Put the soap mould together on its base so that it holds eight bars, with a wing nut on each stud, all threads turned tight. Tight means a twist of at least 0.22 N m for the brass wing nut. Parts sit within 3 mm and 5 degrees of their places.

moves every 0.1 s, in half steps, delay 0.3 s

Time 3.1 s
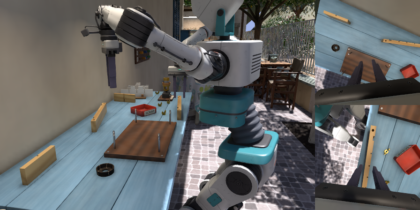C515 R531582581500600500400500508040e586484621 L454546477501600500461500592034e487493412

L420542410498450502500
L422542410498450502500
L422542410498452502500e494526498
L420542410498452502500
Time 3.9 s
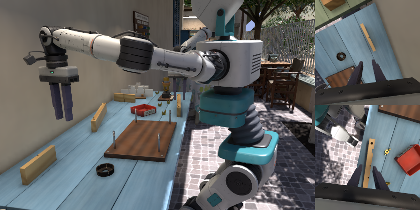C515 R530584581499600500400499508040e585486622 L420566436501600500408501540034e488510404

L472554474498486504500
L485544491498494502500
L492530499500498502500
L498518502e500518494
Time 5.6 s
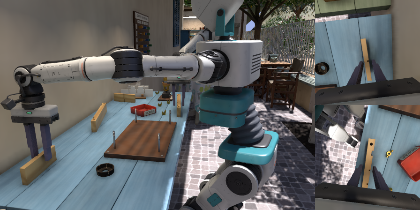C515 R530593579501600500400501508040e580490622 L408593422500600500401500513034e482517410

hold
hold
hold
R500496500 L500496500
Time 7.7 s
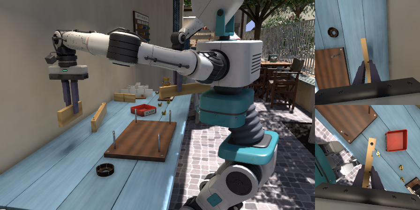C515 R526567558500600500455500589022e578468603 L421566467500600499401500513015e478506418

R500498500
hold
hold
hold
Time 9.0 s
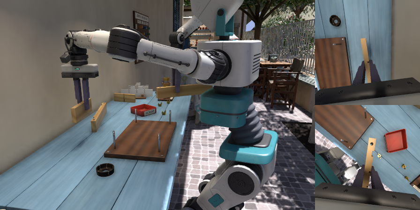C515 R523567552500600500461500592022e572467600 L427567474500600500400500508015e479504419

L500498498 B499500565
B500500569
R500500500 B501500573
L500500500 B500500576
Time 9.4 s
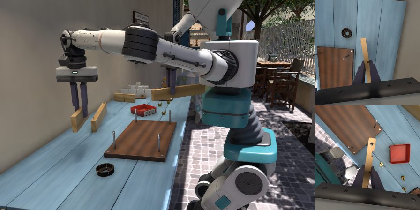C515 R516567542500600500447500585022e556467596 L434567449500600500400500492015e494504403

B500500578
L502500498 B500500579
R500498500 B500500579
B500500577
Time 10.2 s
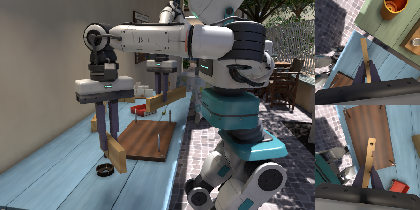C515 R505567505500600500414500551022e516467572 L475567384500600500415500447015e549504372

B500500553
B500500546
L498500502 B500500538
B500500529
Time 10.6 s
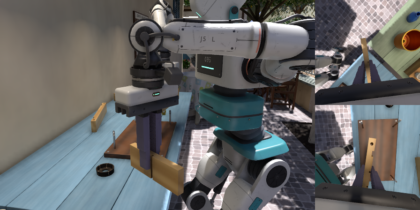C515 R506567488500600500405500532022e503467556 L501567364500600500428500431015e576504367

B500500520
R500500502 B500500511
L498500500
R500498502
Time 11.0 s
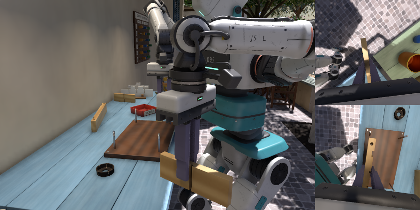C515 R508567478500600500402500520022e497467545 L518567355500600500436500423015e592504367

hold
L500498500
hold
hold
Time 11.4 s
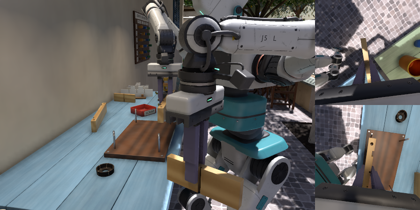C515 R509567477500600500402500518022e496467544 L521567353500600500438500422015e594504367

hold
R500506502
R500512504500498500500
R500514506
R500514504
R500508502502498500500
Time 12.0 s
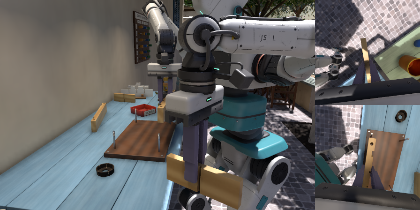C515 R508567477500600500402500519022e496467544 L520567354500600500438500422015e594504367

hold
hold
hold
hold
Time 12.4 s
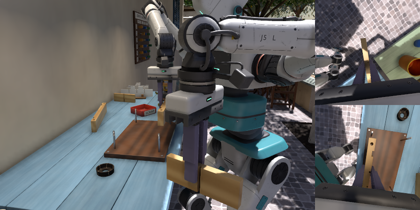C515 R508570478500600500401500517022e495468543 L520567354500600500438500422015e594504367

R497490486
R494484467
R492490449
R490500443498500500500
R493508457
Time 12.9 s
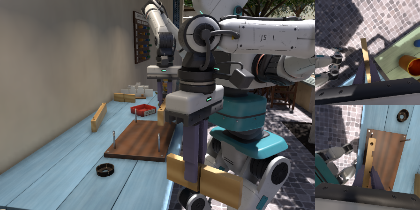C515 R508569476500600500401500517022e495468542 L520566354500600500438500422015e594504367

R496512478
R497510490
R498506494
hold
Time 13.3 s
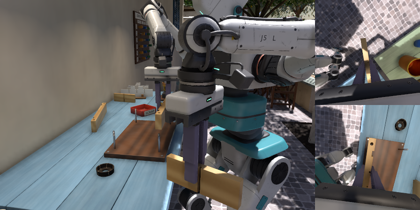C515 R506569466500600499401500517022e494470534 L520567353500600500438500422015e594504367

R500500500
R500500500
hold
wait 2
R500504502
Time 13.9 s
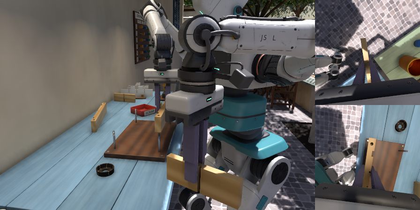C515 R506571464500600499401500517022e494471532 L520567354500600500438500422015e594504367

R502512502
R502516500500500500500
R500516500
R500520500
R500526500
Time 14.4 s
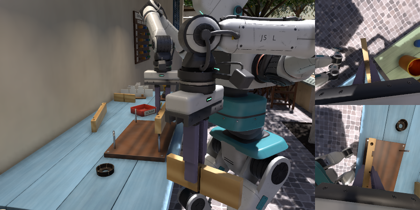C515 R506573464500600499401500517022e494471531 L520567354500600500438500422015e594504367

R500532500
R502538500e501506480
R502540500e502508478
R500538500
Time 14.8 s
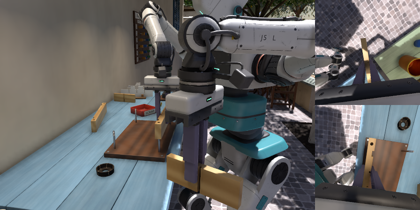C515 R506577464500600499401500517022e493473530 L520567354500600500438500422015e594504367

R502536500
R502530500
R502520500
R500514500
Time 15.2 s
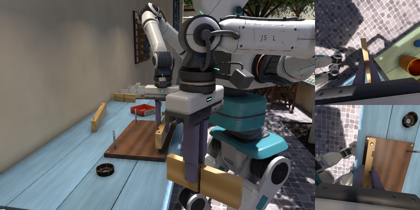C515 R506587464500600499401500517022e492475525 L520567354500600500438500422015e594504367

R500508500500500500500
hold
hold
R500504500498500500513
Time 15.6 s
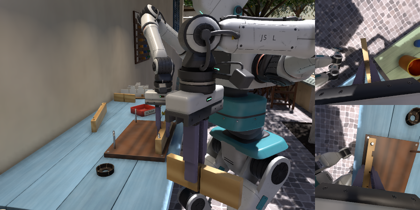C515 R506591464500600499401500517022e492477522 L520566354500600500438500422015e594504367

hold
hold
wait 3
R500486500
R500466500
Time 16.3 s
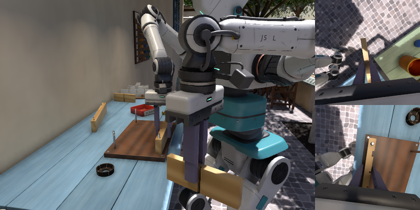C515 R506592464500600499401500517035e492478522 L520567354500600500438500422015e594504367

R498444502500504500500
R493424508500508500500
R478428520500520500505
R461448537502540500500
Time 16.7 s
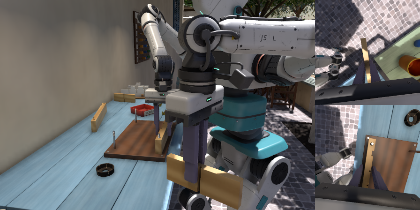C515 R506588464500600498401500517035e492476524 L520567354500600500438500422015e594504367

R442470556502560498500
R425488571500574498500e490498575
R418498578500582498500e469526588
R418502580502586498500e459548593
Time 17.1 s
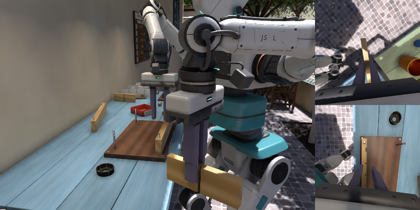C515 R501574469499600498406500534040e494470535 L520567354500600500438500422015e594504367

R416502580504586500500e463560594
R416502578504584500500e469566590
R416502578502584500500e478570587
R414500580502584502500e488566577
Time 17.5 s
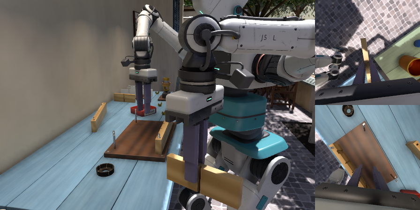C515 R484572485501600499443502582040e488475555 L520567354500600500438500422015e594504367

R414500580502586502500e497558566
R416500578502586500500e504542554
R416500578502584500500e505538544
R416500580502584502500
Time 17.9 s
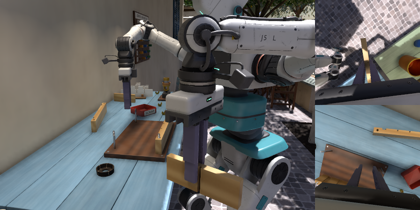C515 R465572503500600499505501600040e483490575 L520567354500600500438500422015e594504367

R416502580502584502500
R416500578502584500500e501524516
R422504572502580500500
R431512565502572502500
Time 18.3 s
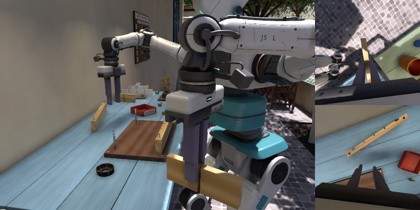C515 R446572521500600500566500575040e484499586 L520567354500600500438500422015e594504367

R446522550502554502500
R466538532500534502500
R483544515500516502500
R494536504
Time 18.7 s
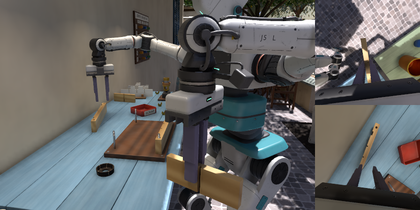C515 R429573537501600500597499524040e484503588 L520567354500600500438500422015e594504367

R500522500
R500514498
R500508500500500500500
R500504500
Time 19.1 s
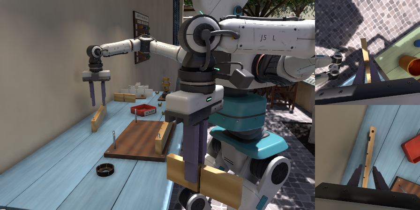C515 R424582541500600500600500507040e483506588 L520567354500600500438500422015e594504367

hold
hold
R500512498
R502528498e496518502
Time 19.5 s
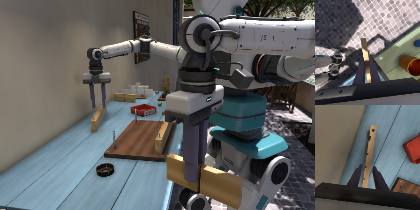C515 R424584541500600500600500507040e483507588 L520567354500600500438500422015e594504367

R502540498e496524502
R502546500
R500536500
R500522500500500500460
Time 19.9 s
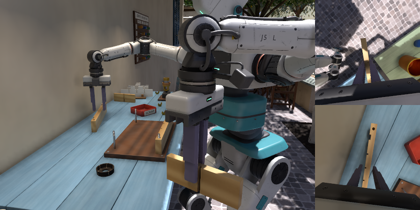C515 R425588541500600500600500507040e482509588 L520567354500600500438500422015e594504367

R500510500
hold
R500500500
hold
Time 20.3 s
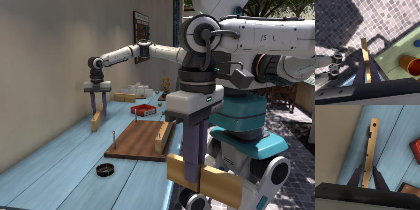C515 R425595541500600500600500507040e482512588 L520567354500600500438500422015e594504367

hold
R500496500
R500478500
R500452498
R500426498
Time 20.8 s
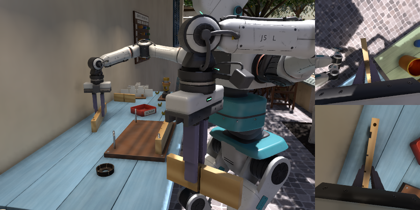C515 R425595541500600500600500507022e482512588 L520567354500600500438500422015e594504367

R500408498
R504406494500494500500
R511418487500484500500
R522442472500464500500e501472490
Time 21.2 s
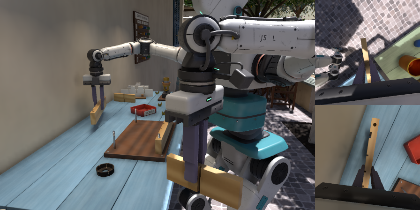C515 R425583541500600500600500507022e483510588 L520567354500600500438500422015e594504367

R533464454500444500500
R542484441502430500500
R549496433500422500500
R551500434500418500500
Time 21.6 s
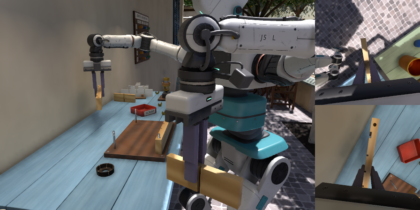C515 R428567536500600500596500528022e484504588 L520566354500600500438500422015e594504367

R551500436500416498500
R549498437500416498500
R547498439498418500500e492490475
R544498441498418500500
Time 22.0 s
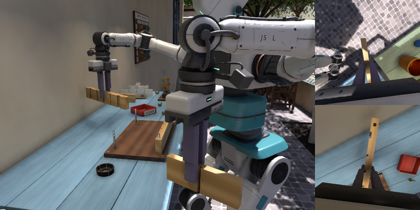C515 R439566522499600501562500578022e482502584 L520567354500600500438500422015e594504367

R542498443500418500500
R542500445500418498500
R540500447498416498500
R538500451498416500500e490496469
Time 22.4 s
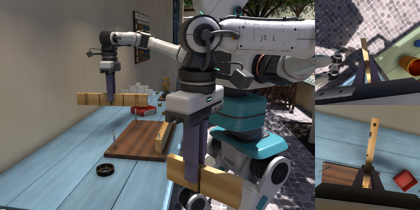C515 R450566508499600500502500600022e480500578 L520567354500600500438500422015e594504367

R536498452500418500500e492492467
R535498454500418500500
R533500456500418500500
R531504460498426500500
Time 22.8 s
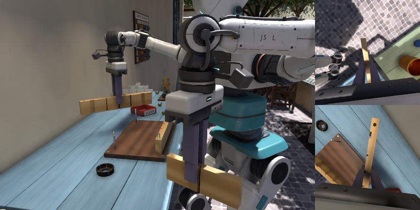C515 R458566497500600500441500581022e477500571 L520566354500600500438500422015e594504367

R527508466498436500500
R516510479500456500500
R507510490500476500500
R502510496
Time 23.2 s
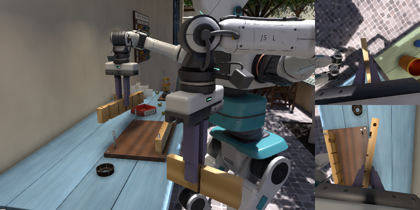C515 R466567488500600500406500534022e475500563 L520567354500600500438500422015e594504367

R502508496
R502504498500500500500
hold
hold
